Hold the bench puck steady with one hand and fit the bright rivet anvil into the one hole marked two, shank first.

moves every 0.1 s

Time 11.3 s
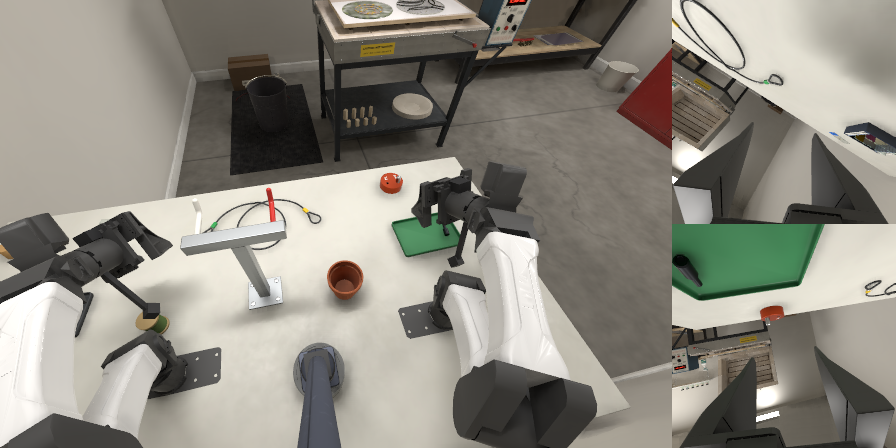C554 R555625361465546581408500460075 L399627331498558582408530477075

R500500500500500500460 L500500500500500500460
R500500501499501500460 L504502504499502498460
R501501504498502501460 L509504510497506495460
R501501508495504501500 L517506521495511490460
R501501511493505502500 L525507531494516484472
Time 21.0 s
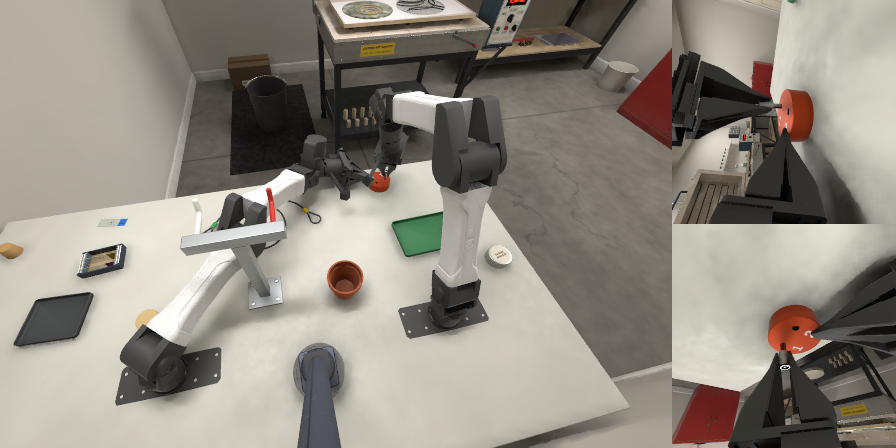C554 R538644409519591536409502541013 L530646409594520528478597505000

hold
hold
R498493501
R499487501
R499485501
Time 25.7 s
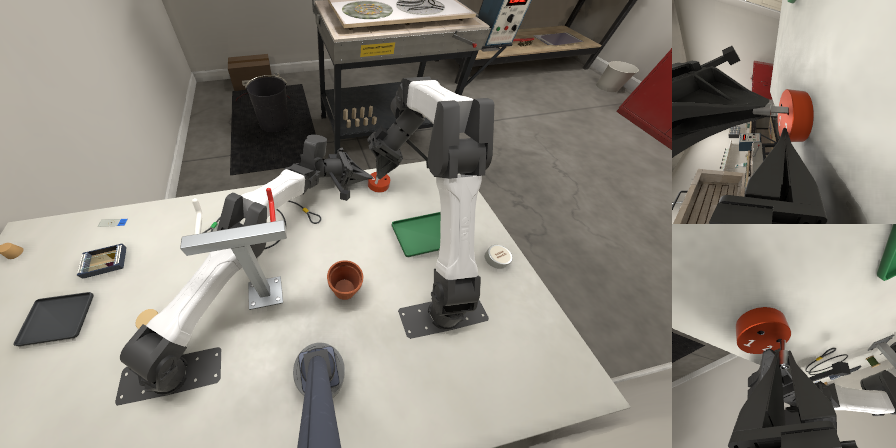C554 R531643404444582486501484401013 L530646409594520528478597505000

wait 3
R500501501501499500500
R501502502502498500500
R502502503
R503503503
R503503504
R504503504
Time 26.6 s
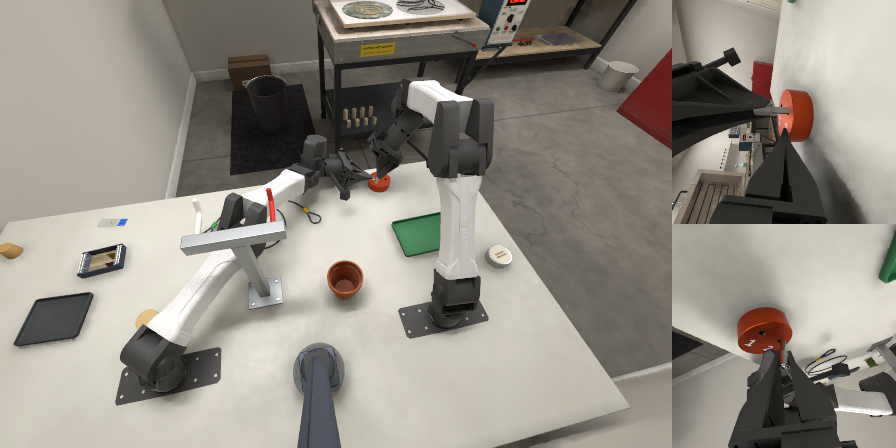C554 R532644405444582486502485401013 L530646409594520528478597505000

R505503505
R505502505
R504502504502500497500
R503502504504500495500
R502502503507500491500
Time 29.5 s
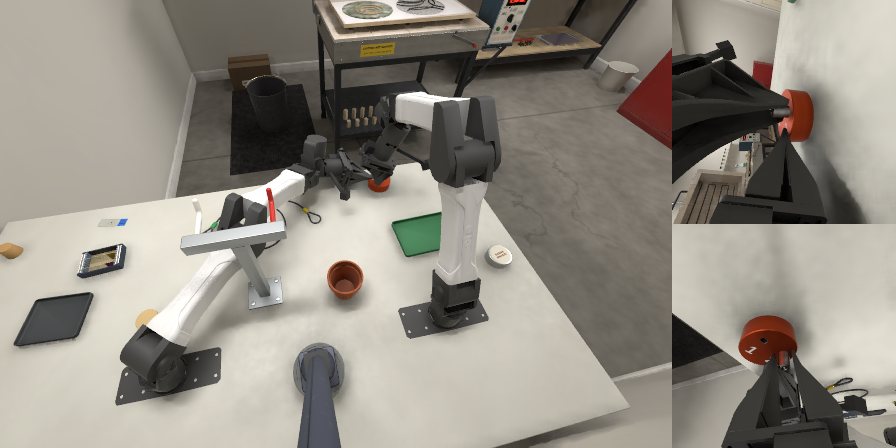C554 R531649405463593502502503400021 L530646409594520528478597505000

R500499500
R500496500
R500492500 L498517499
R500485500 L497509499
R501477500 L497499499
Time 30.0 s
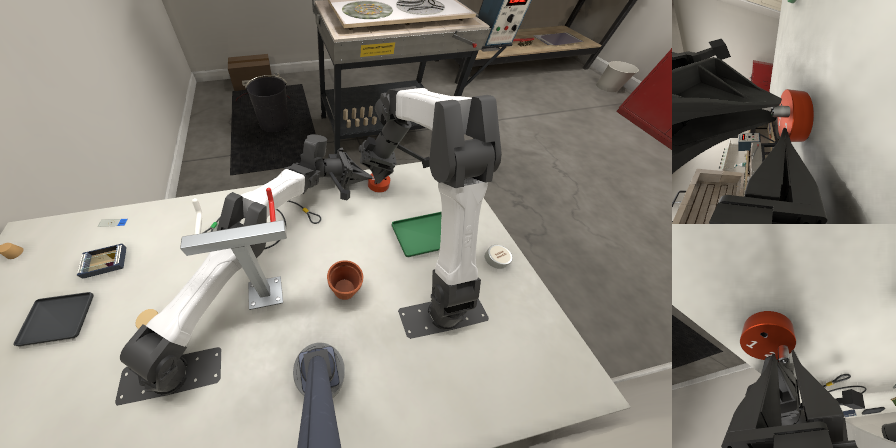C554 R531645405463593502502503400021 L530646409594521528477597504000

R503471496503500500500 L498493499
R505468492506500501529 L498486501498498503535
R508470487509500503500 L492476507501497501500
R511476484511500503500 L484469515504496500500
R512483484513500504500 L472472523504494500500
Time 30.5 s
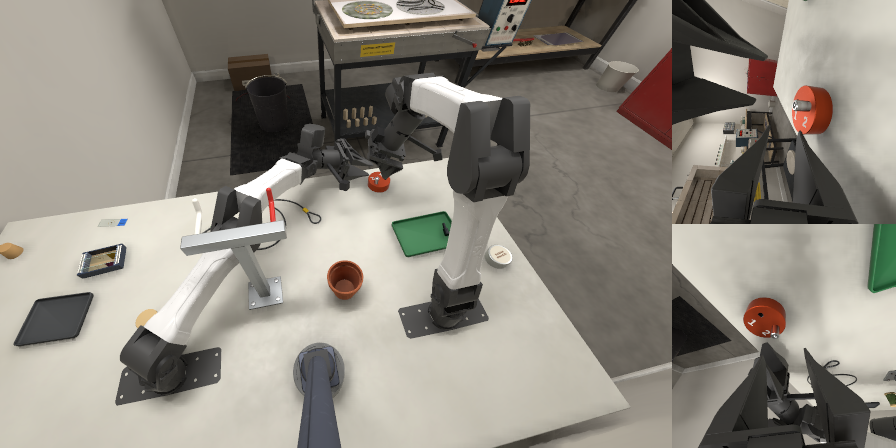C554 R534632400460591513501515401050 L526637412592523532475597502035

R511489485513500504500 L461478530502492500500
R507493489510499503500 L462483527501493500500
R504496493506499502500 L470489520501494500500
L481495513
hold
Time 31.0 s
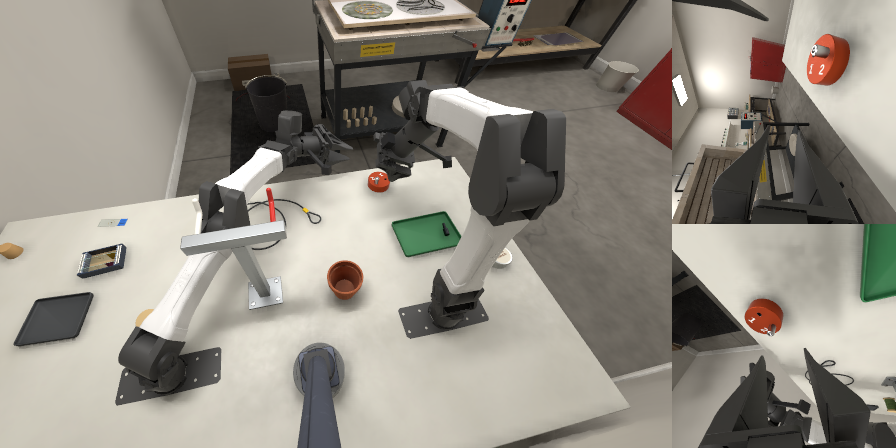C554 R537630396457587523500525403050 L513632422588523541475597500035

hold
hold
hold
hold
hold
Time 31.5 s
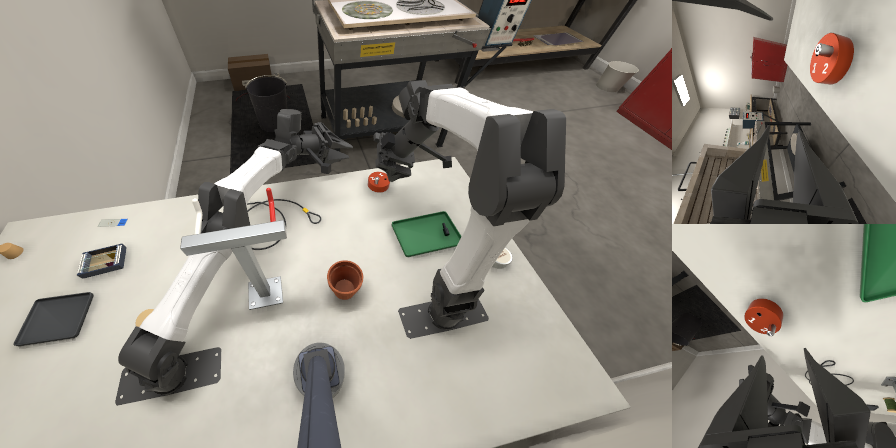C554 R537630396457587523500525403050 L512631422588522541475597501035

hold
hold
hold
hold
hold
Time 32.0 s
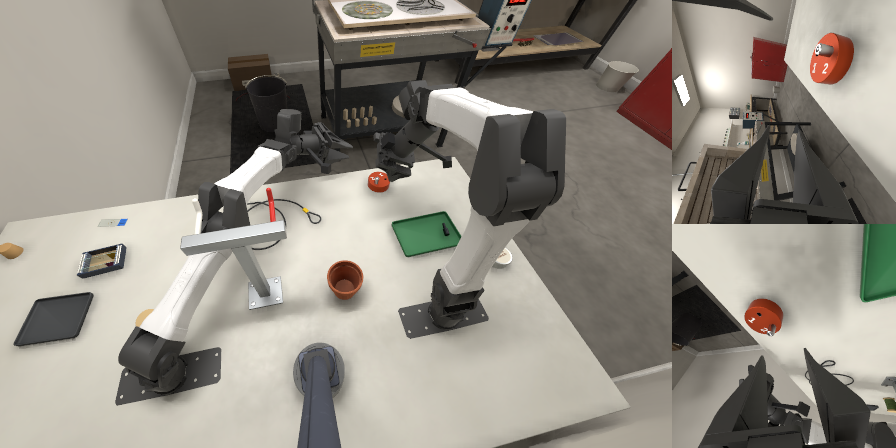C554 R537630396457587523500525403050 L512631422588522541475597501035

done
